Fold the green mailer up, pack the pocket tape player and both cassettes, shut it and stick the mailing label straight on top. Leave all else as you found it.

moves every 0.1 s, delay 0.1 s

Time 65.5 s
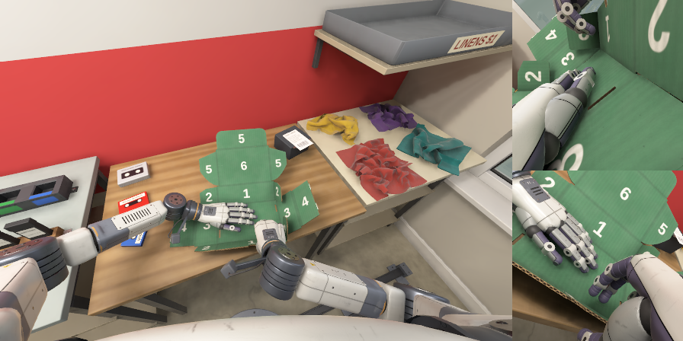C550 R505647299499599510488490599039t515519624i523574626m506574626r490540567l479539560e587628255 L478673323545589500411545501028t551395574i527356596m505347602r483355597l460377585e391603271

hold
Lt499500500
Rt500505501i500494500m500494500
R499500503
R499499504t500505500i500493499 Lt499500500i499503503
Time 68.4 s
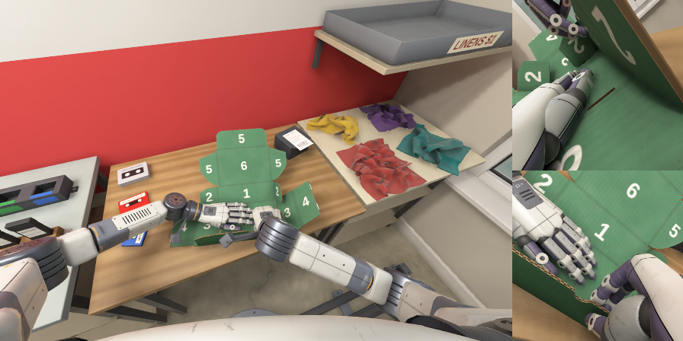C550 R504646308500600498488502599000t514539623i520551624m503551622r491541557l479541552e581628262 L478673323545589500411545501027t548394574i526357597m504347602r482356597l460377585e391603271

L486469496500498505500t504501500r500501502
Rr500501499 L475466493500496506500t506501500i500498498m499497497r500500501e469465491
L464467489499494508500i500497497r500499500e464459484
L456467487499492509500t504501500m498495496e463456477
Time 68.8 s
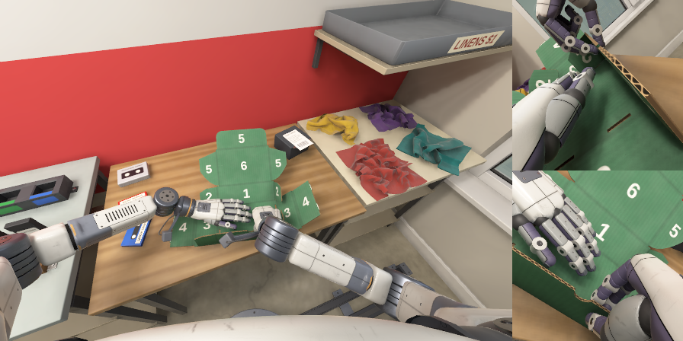C550 R504646307500600497488502599000t514540623i520551624m503551622r490542557l478542551e581628262 L473662320539592501408539498024t552395574i526359600m506352607r483357599l460377585e382594269

L454469485498492510500m499497497r500499499
L454469485498492510500
L455469484498492509500t501501500
L460471482496491509500
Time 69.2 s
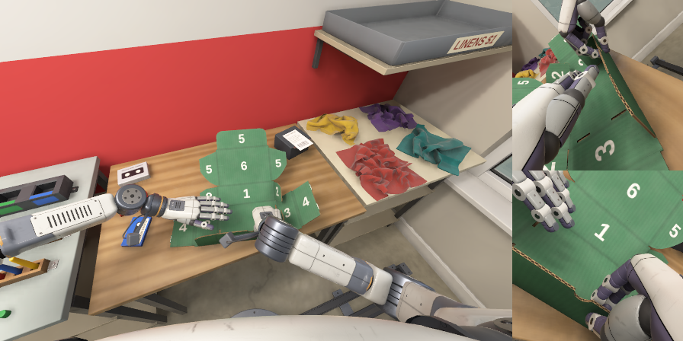C550 R504646307500600498488502599000t514540623i520551624m503551622r490542556l478542551e581628262 L454649314526597503404526487029t556396574i526357597m504347602r483355598l460377585e368576258

L468475478492489509500t499500500
L477480475488487509500t499500500
L483484474487486508500
L487486474486486507500
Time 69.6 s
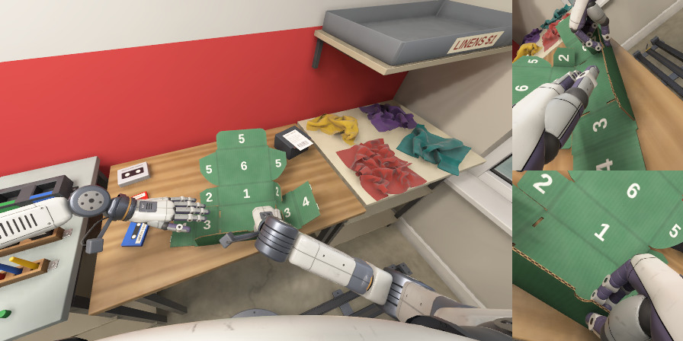C550 R504646308500600498488502599000t514540623i520551624m503551622r490542556l478542551e581628262 L439638305513599497405512470030t556396574i526357597m504346602r483355598l460377585e361563244

L489487474486486506500
L489488474486486506500
L489488474486486507500
L491490480489489505500
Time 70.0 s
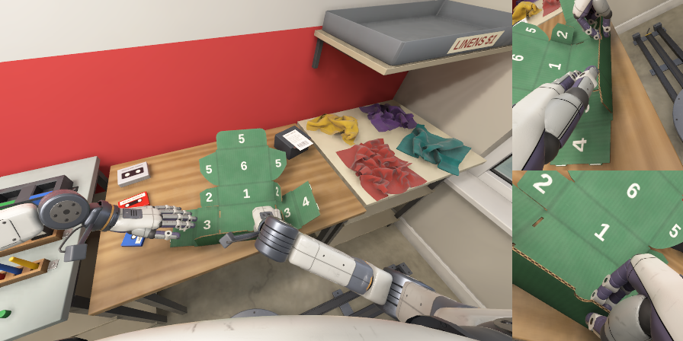C550 R504646307500600498488502599000t514540623i520551624m503551622r490542556l478542551e581628262 L434632293506598480413496451030t555396574i526357597m504346602r483355598l460377585e359557235

L496495491494494503500
hold
hold
L500501501
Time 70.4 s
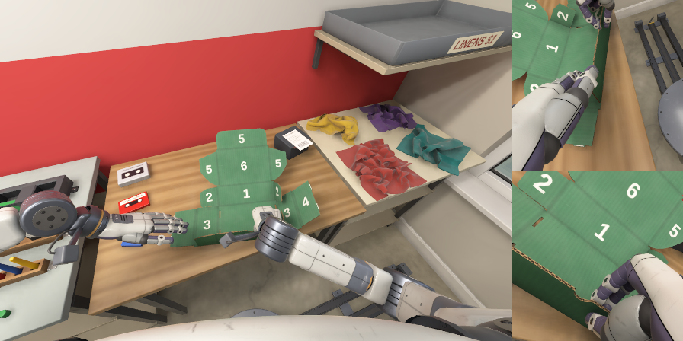C550 R504646308500600498488502599000t514540623i520551624m503551622r490542556l478542551e581628262 L431629287504596471419486443030t555396574i526357597m504346602r483355598l460377585e359554230

hold
Lt501502503i501504505m500507507r500502502
Lt499508510i502512511m500554525r501528519l501508508
Lt493515516i503523519m501601504r505581517l506546520
Lt483520516i502526518m501601461r507603477l515580498
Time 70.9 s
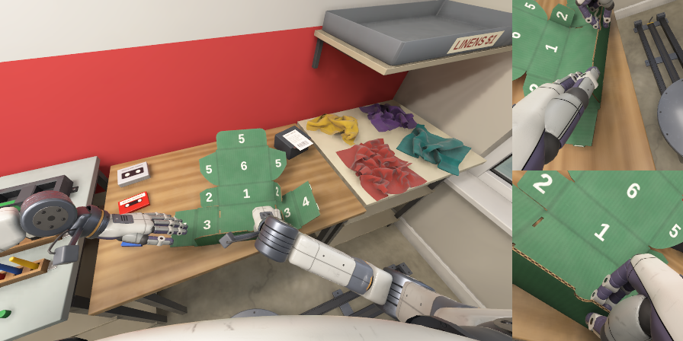C550 R504646307500600498488502599000t514540623i520551624m503551622r490542556l478542551e581628262 L431629287504596471419486443023t555399578i527361602m504359613r483361603l460378586e359554230

Lt480517511m501562442r506576442l516575465
Lt485511506i500510505m500517455l518539450
Lt492505501i499506503l508506469
Lt498503501l500500491
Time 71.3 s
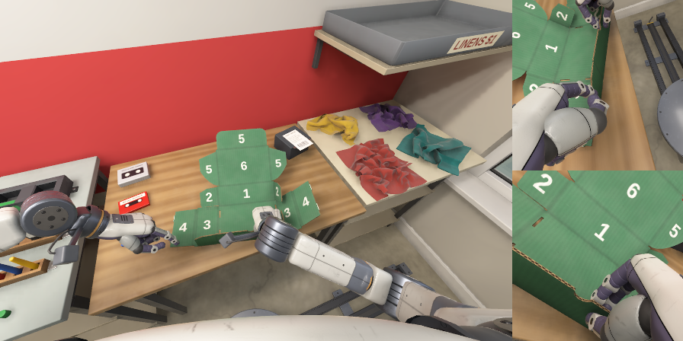C550 R504646307500600498488502599000t514540623i520551624m503551622r490542556l478542551e581628262 L431629287503596471419486443000t535419594i529386620m505461571r490463565l478463567e359554230

L501503502499500500500t500502500i500503501m500499498r500500498l500500498
L509514503493499502500l500500498
L519528504487498504500t500501500
L527536508489499504500e509528549
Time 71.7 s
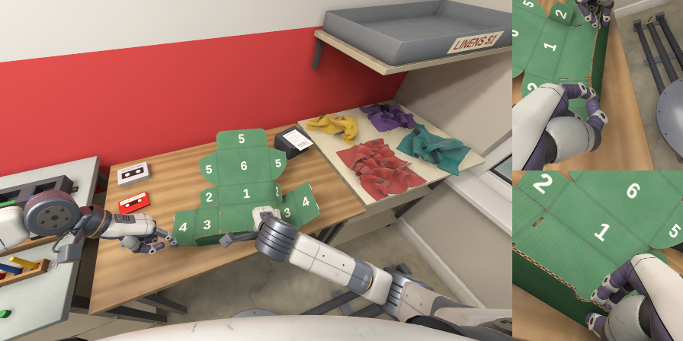C550 R504646308500600498488502599000t514540623i520552624m503551622r490542556l478542551e581628263 L433631287503595468419483443000t533422595i529390621m505460564r490463559l478463556e359556234

L529535514e513526547
L521523522499500501500
L512510528
L506502532
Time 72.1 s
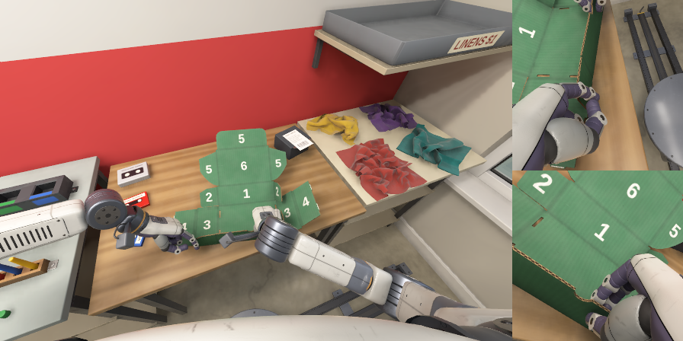C550 R504646307500600498488502599000t514540623i520552624m503552622r490542556l478542551e581628262 L443644291500591458420474445000t533422595i529390621m505459564r490463559l478463555e363566252

L508500532
L514500529
L520500525i499499500
L526501518
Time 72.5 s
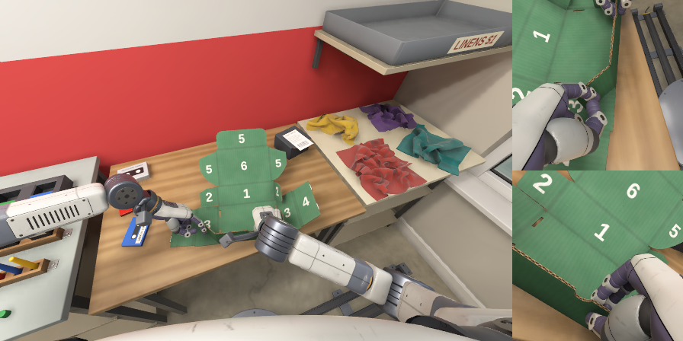C550 R504646308500600498488502599000t514540622i520552624m503552622r490542556l478542551e581628262 L447645303499591458421474445000t533422595i529391622m505459564r490463559l478463555e367570262

L530501510i499498500
L532500500
L530500492i500497499e510504515
L525500484i501497499
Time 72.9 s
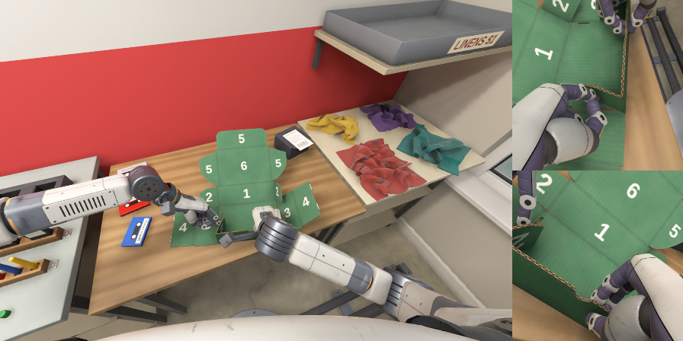C550 R504646307500600498488502599000t514540622i520552624m503552622r490542556l478542551e581628262 L458644308499591459421474445000t533422595i528392622m505459564r490463559l478463555e373574271

L518500482i501497498
L511501487
L504501495i502498499
Li502499500
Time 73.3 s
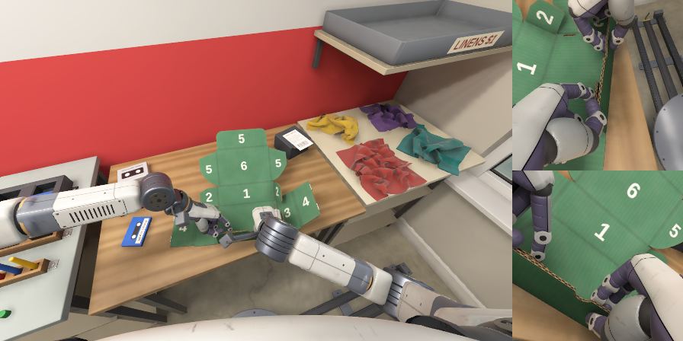C550 R504646307500600497488502599000t514540623i520552624m503552622r490542556l478542551e581628262 L466644302500591459421475444000t533421594i528389621m505459564r490463559l478463555e375575273

L498502502i502500500
L490502511i502501500
L480502520i502502500
L471500521i501502501
